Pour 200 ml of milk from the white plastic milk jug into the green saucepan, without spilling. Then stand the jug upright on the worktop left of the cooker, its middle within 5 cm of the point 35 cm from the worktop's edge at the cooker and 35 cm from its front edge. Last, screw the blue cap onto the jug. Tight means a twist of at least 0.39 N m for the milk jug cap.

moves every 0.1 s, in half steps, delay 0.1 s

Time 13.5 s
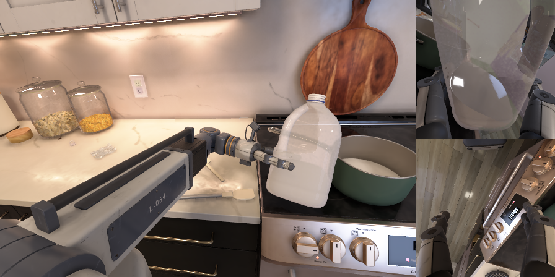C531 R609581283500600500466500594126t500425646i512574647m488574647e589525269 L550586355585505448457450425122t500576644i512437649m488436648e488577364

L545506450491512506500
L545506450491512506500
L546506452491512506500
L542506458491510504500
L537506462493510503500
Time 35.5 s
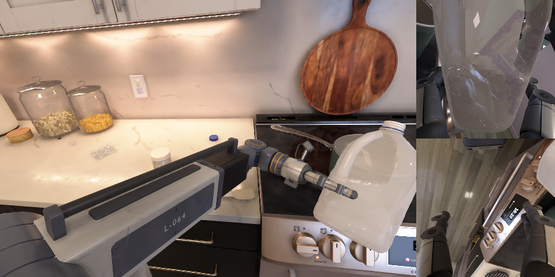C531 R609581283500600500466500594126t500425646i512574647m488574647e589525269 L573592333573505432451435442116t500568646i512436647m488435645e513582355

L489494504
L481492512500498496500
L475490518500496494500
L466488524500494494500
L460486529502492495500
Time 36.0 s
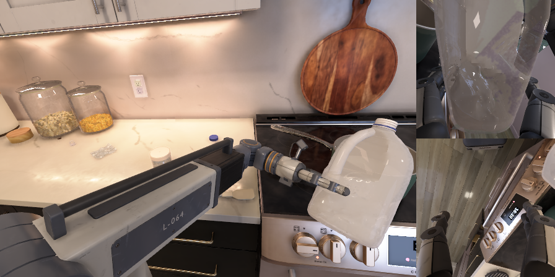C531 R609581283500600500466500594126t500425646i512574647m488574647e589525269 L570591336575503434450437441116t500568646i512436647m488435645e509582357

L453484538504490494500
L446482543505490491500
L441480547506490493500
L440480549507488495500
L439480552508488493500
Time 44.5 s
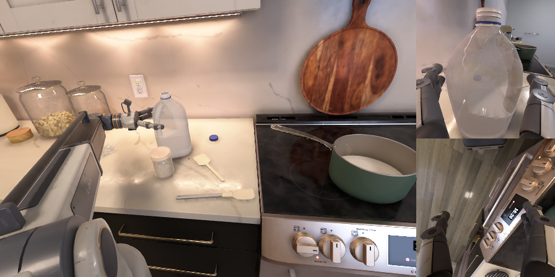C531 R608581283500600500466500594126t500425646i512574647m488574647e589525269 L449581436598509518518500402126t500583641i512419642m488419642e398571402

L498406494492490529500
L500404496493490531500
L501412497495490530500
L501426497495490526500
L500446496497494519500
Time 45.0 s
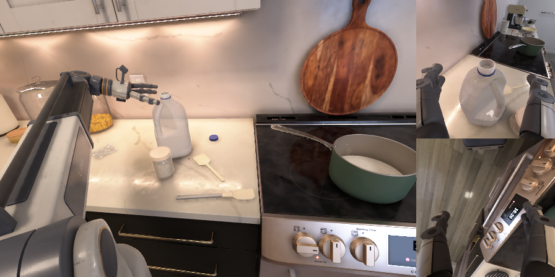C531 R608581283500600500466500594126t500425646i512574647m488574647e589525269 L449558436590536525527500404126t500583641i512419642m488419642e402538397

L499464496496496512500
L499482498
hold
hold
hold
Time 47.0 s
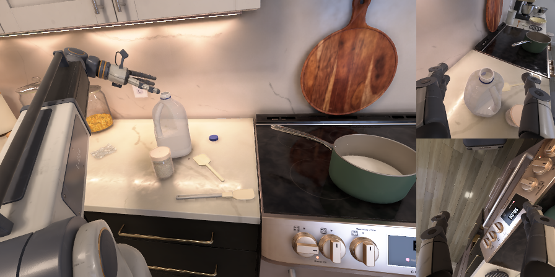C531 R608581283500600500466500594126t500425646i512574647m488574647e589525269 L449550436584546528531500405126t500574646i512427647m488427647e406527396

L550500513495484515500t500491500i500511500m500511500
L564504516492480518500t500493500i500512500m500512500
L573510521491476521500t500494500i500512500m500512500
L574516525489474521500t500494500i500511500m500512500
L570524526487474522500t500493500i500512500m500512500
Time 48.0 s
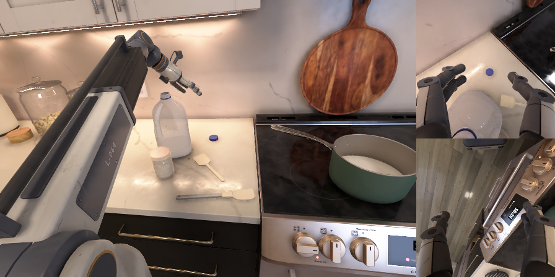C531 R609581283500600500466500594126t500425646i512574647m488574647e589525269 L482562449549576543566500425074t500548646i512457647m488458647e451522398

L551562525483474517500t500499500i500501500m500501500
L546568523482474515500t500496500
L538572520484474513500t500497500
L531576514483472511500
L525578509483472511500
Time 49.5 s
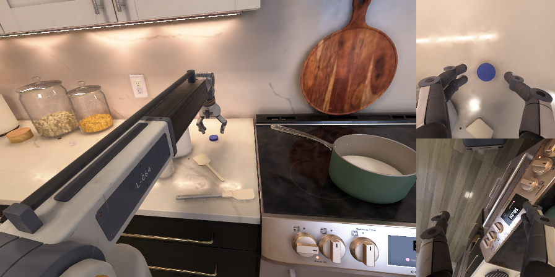C531 R609581283500600500466500594126t500425646i512574647m488574647e589525269 L499611455506597523596500473066t500542645i512459647m488459647e488552417

hold
hold
L497494499
hold
hold
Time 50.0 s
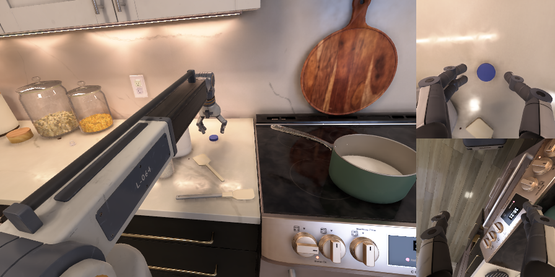C531 R609581283500600500466500594126t500425646i512574647m488574647e589525269 L499611455506597523596500473066t500542645i512459647m488459647e488552417

hold
L499498498t500497500i500502500m500502500
L499500496t500488499i500509499m500509499
L499504496t500497500i500503500m500503500
L500506496499498498500t500487498i500511499m500511499
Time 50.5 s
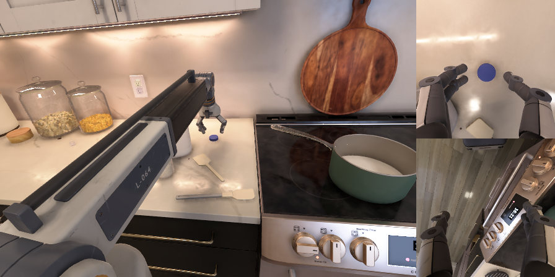C531 R609581283500600500466500594126t500425646i512574647m488574647e589525269 L499611455506597523596500473061t500539645i512461647m488461647e488552417

L500508496t500503500i500499500m500499500
L499508496m500498500
L499506496502500499500
L500506496
L500506496
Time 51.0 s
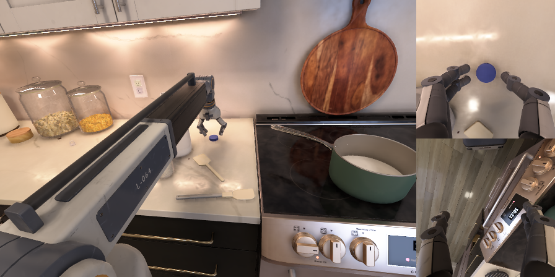C531 R609581283500600500466500594126t500425646i512574647m488574647e589525269 L499614455507597523597500474056t500537645i512464646m488464646e487554416

L499508496
L499508496
L499506498
L499506498
L499506498
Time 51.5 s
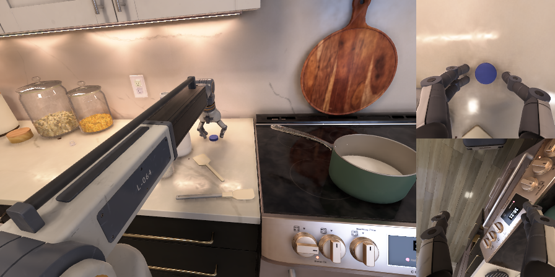C531 R609581283500600500466500594126t500425646i512574647m488574647e589525269 L499617455507597524597500474058t500538645i512464646m488463646e488557416

L499506498
L499506498
L499496498
hold
Lm500500501
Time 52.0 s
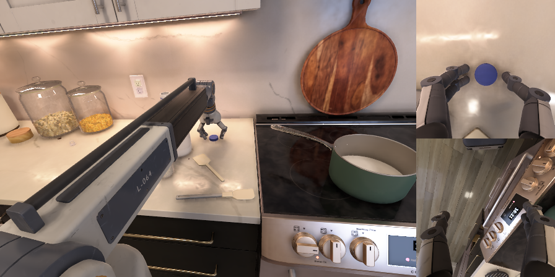C531 R609581283500600500466500594126t500425646i512574647m488574647e589525269 L499618455506597524597500474058t500538645i512464646m488463646e488558416

hold
hold
hold
Lt500496500i500504500m500504500
Lt500495500i500505500m500505500
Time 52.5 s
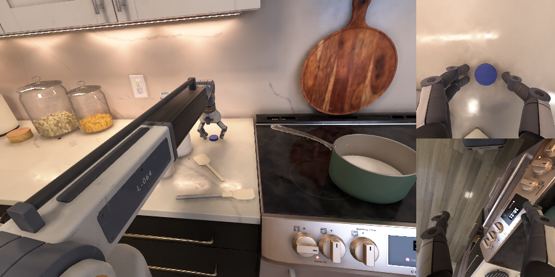C531 R609581283500600500466500594126t500425646i512574647m488574647e589525269 L499618455507597524597500474058t500538645i512464646m488463647e488558416

hold
Lt500495500i500505500m500505500
Lt500496500i500505500m500505500
Lt500496500m500505500
Lt500496500i500504500m500505499
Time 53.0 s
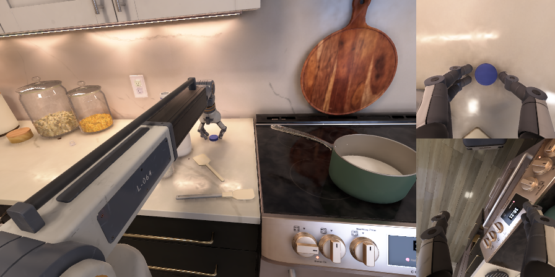C531 R609581283500600500466500594126t500425646i512574647m488574647e589525269 L499618455507597524597500474046t500532645i512470646m488467647e488558416

Lt500496500i500504500m500506499
Lt500496500i500504500m500505500
Lt500496500i500504500m500504500
Lt500501500i500499500m500504500
Lt500499500i500501500m500501500
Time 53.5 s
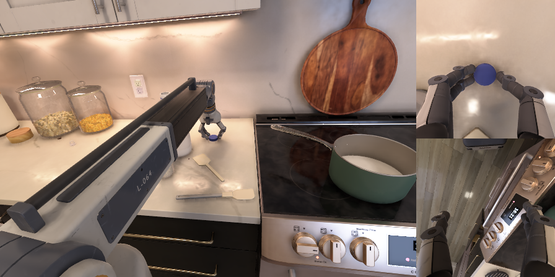C531 R609581283500600500466500594126t500425646i512574647m488574647e589525269 L499618455507597524597500474037t500527645i512475646m488473646e488558416

Lt500487496i500509498m500509498
Lt500474490i500519494m500518494
Lt500467485i500525491m500525491
Lt500470486
Lt500476489
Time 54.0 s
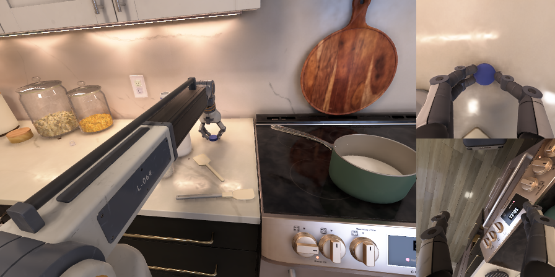C531 R609581283500600500466500594126t500425646i512574647m488574647e589525269 L499617455507597524597500474025t500519643i512479645m488477646e488557416

Lt500475488i500521492
Lm500522493
Lt500474487i500522491m500522492
L499498498
L499492496
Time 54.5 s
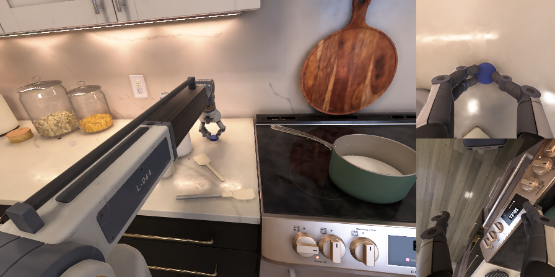C531 R609581283500600500466500594126t500425646i512574647m488574647e589525269 L499617455507597524597499474023t500519643i512480646m488479645e487557416

L502478495
L505460490t500476489i500520492m500519493
L509442484501498502500t500479491i500518493m500516494
L512430476501496502500t500483494i500515495m500513496
L514422469502496499500t500483493
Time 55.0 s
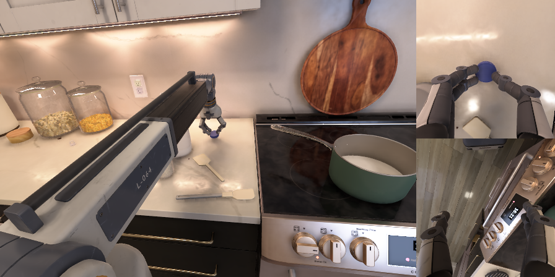C531 R609581283500600500466500594126t500425646i512574647m488574647e589525269 L500610453506597524597500475023t500519643i512480646m488480645e489551414

L513420463502496499500
L507418458502494499500
L498418458502494499500
L488420458502494499500
L479424457502494499500
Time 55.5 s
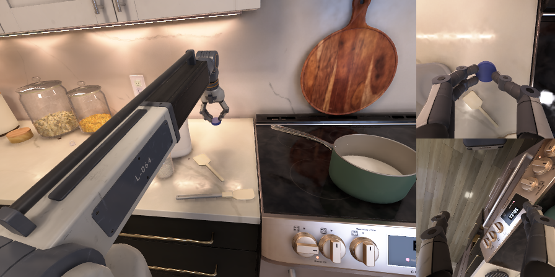C531 R609581283500600500466500594126t500425646i512574647m488574647e589525269 L502589443505596526598500479023t500519644i512480646m488480645e491533404

L469426459502492499500
L459430460501492502500
L449432464500494500500
L445434468500494500500
L442434473498494501500
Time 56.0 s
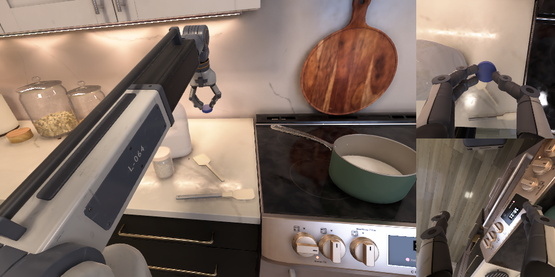C531 R609581283500600500466500594126t500425646i512574647m488574647e589525269 L493570433504596528599500486023t500519644i512480646m488480645e484518393

L440436478496494501500
L434440485496494501500
L431446488496494501500
L435454493496494500500
L443464497497494499500
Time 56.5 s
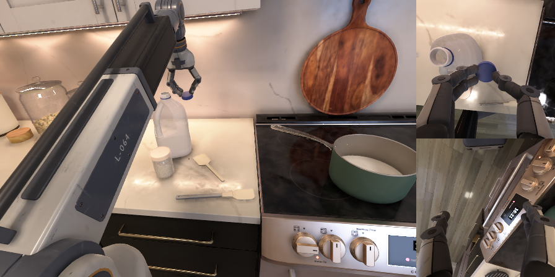C531 R609581283500600500466500594126t500425646i512574647m488574647e589525269 L477554428502597525600501491023t500519644i512480646m488480645e471504390

L457476500498496501500
L472486500
L485492500
hold
hold
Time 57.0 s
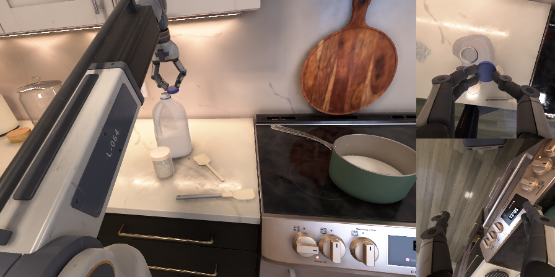C531 R609581283500600500466500594126t500425646i512574647m488574647e589525269 L467549428501597524600500494023t500519644i512480646m488480645e463500391

hold
hold
hold
L501498497
hold
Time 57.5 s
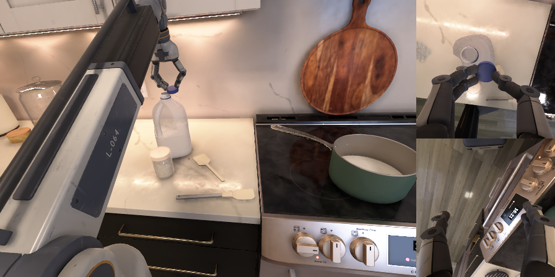C531 R609581283500600500466500594126t500425646i512574647m488574647e589525269 L466549428501597524600500494023t500519644i512480646m488480645e463500391

hold
hold
L494498500
L491498504
L485500510
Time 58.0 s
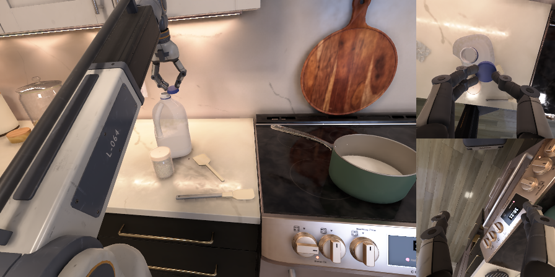C531 R609581283500600500466500594126t500425646i512574647m488574647e589525269 L466549429501597524600500494023t500519644i512480646m488480645e463500391

L479500517497500499500
L475500518
L473500519498500501500
L475500518498500501500
L477500518
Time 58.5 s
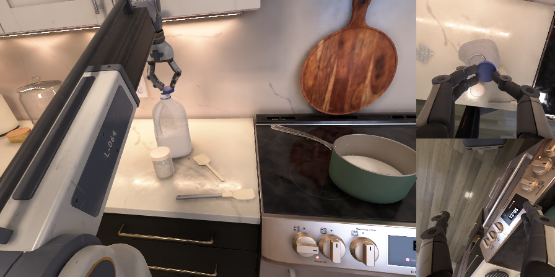C531 R608581283500600500466500594126t500425646i512574647m488574647e589525269 L461550433501598522600500494023t500519644i512480646m488480645e458500396

L483500511
L490498506500498500500
L494496502
L497496499500500500500
hold
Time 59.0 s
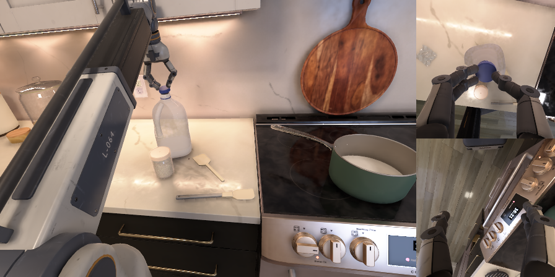C531 R609581283500600500466500594126t500425646i512574647m488574647e589525269 L457550437501598521600500495023t500519644i512480646m488480645e455500400

hold
L499500496
L499504496
L499506498
L499506498
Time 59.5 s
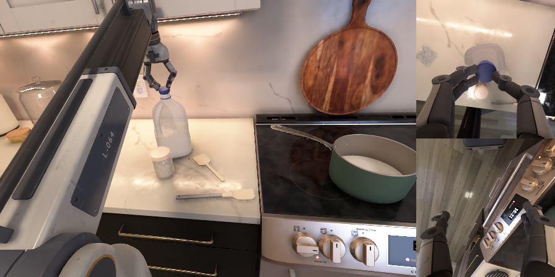C531 R609581283500600500466500594126t500425646i512574647m488574647e589525269 L457551437501598521600500494023t500519644i512480646m488480645e455501400

L499506498
L499506496
L499506496
L499506498
L499508498
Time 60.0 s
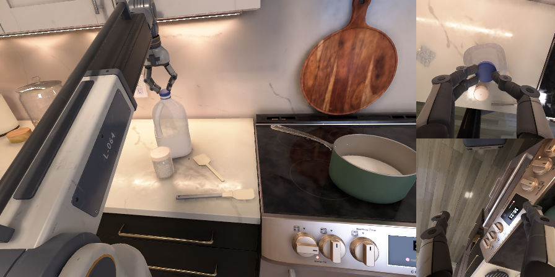C531 R609581283500600500466500594126t500425646i512574647m488574647e589525269 L457554437501598521600500494023t500519644i512480646m488480645e455503400

L499496498t500480491i500517493m500515494
Lt500478490i500518493m500517494
hold
hold
hold
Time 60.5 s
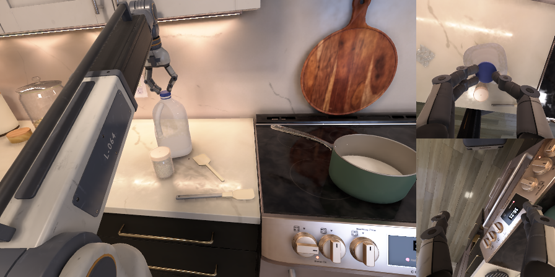C531 R609581283500600500466500594126t500425646i512574647m488574647e589525269 L457554437501598521600500494022t500519644i512480646m488480645e455503400

hold
Lt500479490m500516494
L499498496t500482492i500515494m500513495
L499500496
L499502496
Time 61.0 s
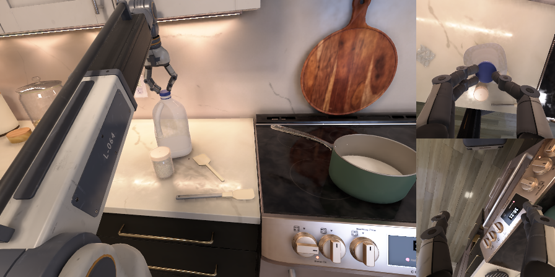C531 R609581283500600500466500594126t500425646i512574647m488574647e589525269 L457554437501598521600500494022t500519644i512480646m488480645e455503400

L499502498
L499502498500504500500t500489495i500501500m500513496
L497502499500516500500t500487494i500500501m500516495
L496502500499530498500t500484493i500502500m500519494
L496500500499536498500t500481491i500505498m500521493
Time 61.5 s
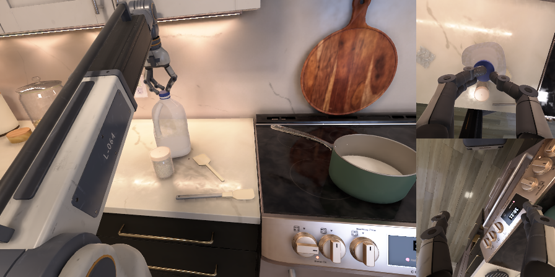C531 R609581283500600500466500594126t500425646i512574647m488574647e589525269 L457554436502598521599500489014t500515642i512493641m488477646e454504400

L496502500500538500500t500479488i500507496m500524491
L497502499500538500500t500479489i500505497
L498502501500536500500
L498502501500522500500
hold
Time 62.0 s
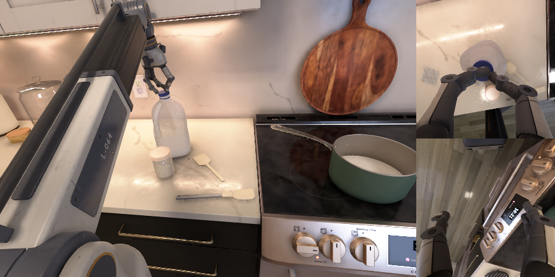C531 R608581283500600500466500594126t500425646i512574647m488574647e589525269 L457554437509598519590500457009t500513642i512499638m488475647e451503401

hold
L499498498500500500500
hold
hold
hold
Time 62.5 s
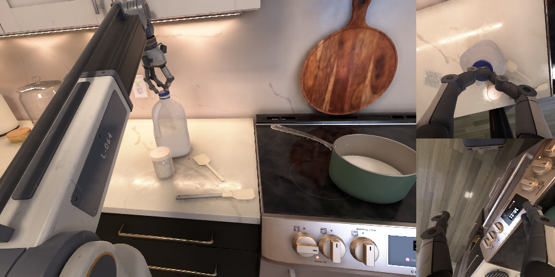C531 R609581283500600500466500594126t500425646i512574647m488574647e589525269 L457554437509598519589501454009t500512642i512500638m488474647e451503401

L499496498
hold
hold
hold
Lt500482490i500499501
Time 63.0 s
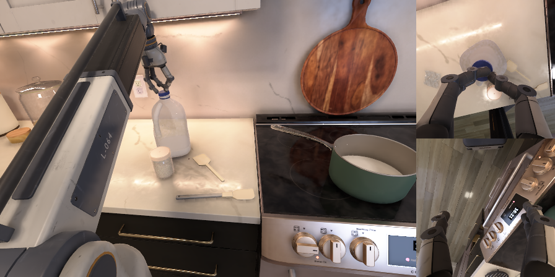C531 R609581283500600500466500594126t500425646i512574647m488574647e589525269 L457554437509598519589501454008t500512642i512500638m488474647e451503402

Lt500487493i500495503m500522492
Lt500503500i500483506m500509497
Lt500518503i500472507m500496499
Lt500522504i500472506m500492500
Lt500520503m500489501
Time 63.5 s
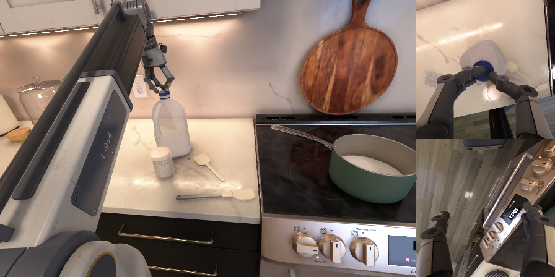C531 R608581283500600500466500594126t500425646i512574647m488574647e589525269 L457554437509598519589501455018t500516642i512486644m488477646e451503402

L499498496t500510501m500493500
Lt500503500m500498500
hold
hold
Lt500506500i500494500m500494500
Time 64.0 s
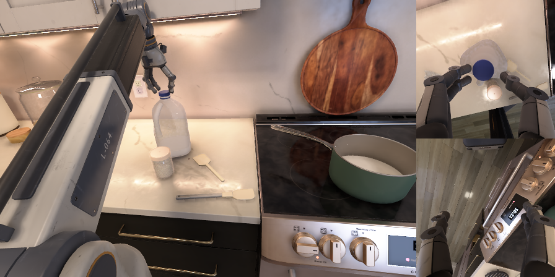C531 R608581283500600500466500594126t500425646i512574647m488574647e589525269 L457554437509598519589501454051t500535645i512467647m488467646e450503401

L499500498t500507500i500493500m500493500
L498502501499500498500
Lt500503500
hold
hold
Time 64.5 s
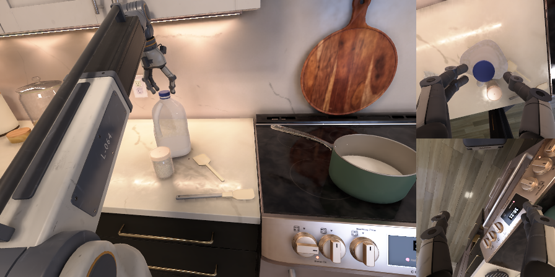C531 R608581283500600500466500594126t500425646i512574647m488574647e589525269 L457555437510598518589500455063t500541645i512461647m488461646e450504402

hold
hold
hold
hold
L499498496502498499500
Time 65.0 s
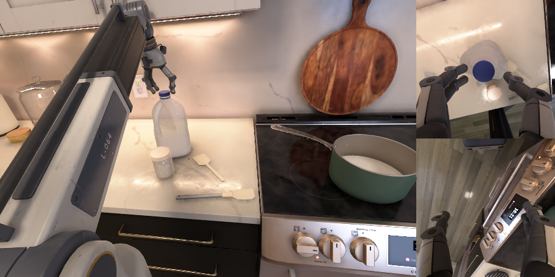C531 R608581283500600500466500594126t500425646i512574647m488574647e589525269 L457555437510598518589500454064t500541645i512461647m488460646e450504402

L499502498504490499500
L498506501504480499500
L499510503506470498500
L499510503507466497500
L499506498507464497500
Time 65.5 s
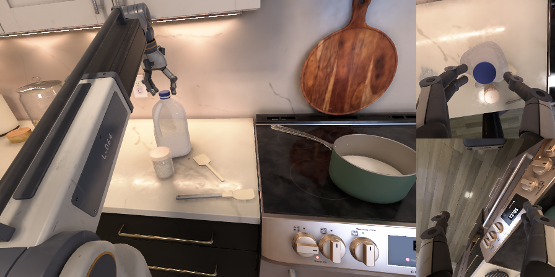C531 R609581283500600500466500594126t500425646i512574647m488574647e589525269 L457557438508597522594500467064t500541645i512461647m488460646e451506400

L499502498508464499500
L501500497508464499500
L502498495508466499500
L500496496509466501500
L500496496509464501500
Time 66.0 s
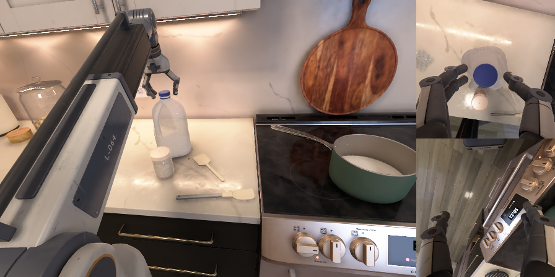C531 R609581283500600500466500594126t500425646i512574647m488574647e589525269 L457558438501595531600499500064t500541645i512460647m488460646e455509395

L501496497509464501500
L501498497507464502500
L501498497503464501500
L501496497501464502500
L501496497501464502500
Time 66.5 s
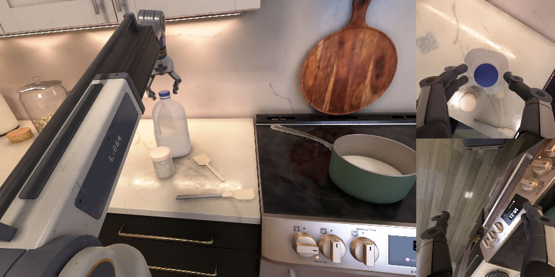C531 R609581283500600500466500594126t500425646i512574647m488574647e589525269 L457558438489593535594499533064t500541645i512460647m488460646e461510393

L501498497500464500500
L502498499500464500500
L502498499500466500500
L501496497500470500500
L499496498500478500500
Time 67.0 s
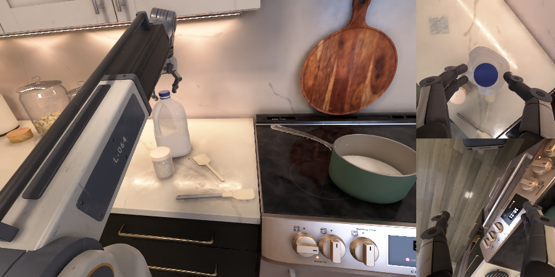C531 R609581283500600500466500594126t500425646i512574647m488574647e589525269 L457558438477593529578499563064t500541645i512460647m488460646e467510397

hold
L499498498500498500500
hold
hold
L497496497t500495500i500505500m500505500
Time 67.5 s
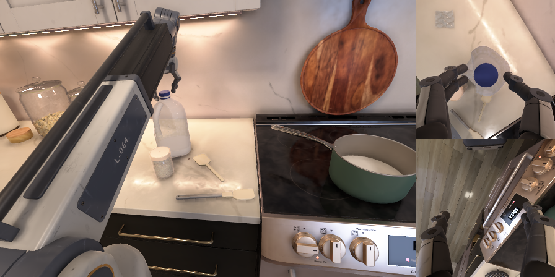C531 R609581283500600500466500594126t500425646i512574647m488574647e589525269 L457558438474593527571500570064t500541645i512460647m488460646e469509398

L497494497
L497494497t500495500i500505500m500505500
Lt500495500i500505500m500505500
Lt500495500i500505500m500505500
Lt500495500i500505500m500505500
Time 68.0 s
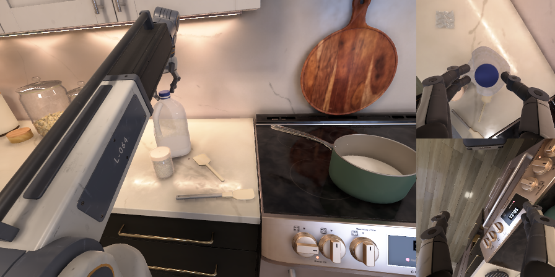C531 R609581283500600500466500594126t500425646i512574647m488574647e589525269 L457558438474593527571500570054t500536645i512465647m488465647e468509398

Lt500495500i500505500m500505500
Lt500495500i500506500m500505500
Lt500495500i500506500m500505500
Lt500501500i500506500m500505500
Lt500502500i500506500m500505500
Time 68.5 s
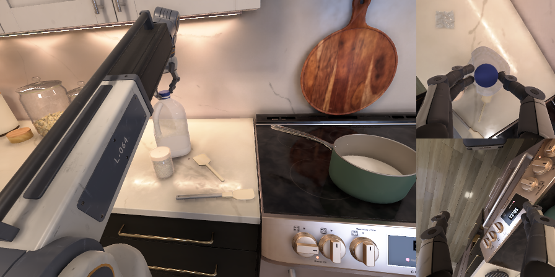C531 R609581283500600500466500594126t500425646i512574647m488574647e589525269 L457558438474593527571500570040t500529645i512473647m488472647e468509398

Li500501500m500505500
Lt500492499i500505499m500504499
L499496496t500479494i500514495m500512496
Lt500468488i500523491m500521492
Lt500467485i500525489m500524490
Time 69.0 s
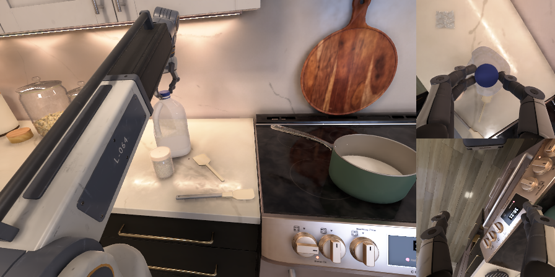C531 R609581283500600500466500594126t500425646i512574647m488574647e589525269 L457558438474593527571500570035t500529646i512477647m488476647e468509398

Lt500472489i500522492m500521492
L499496496501498502500t500477492i500519493m500518494
hold
L499494498500500500500
hold
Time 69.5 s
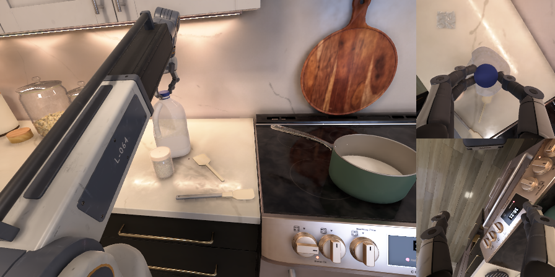C531 R609581283500600500466500594126t500425646i512574647m488574647e589525269 L457558438473593526571500571034t500527645i512477646m488477646e468509398

hold
hold
hold
hold
L500494496
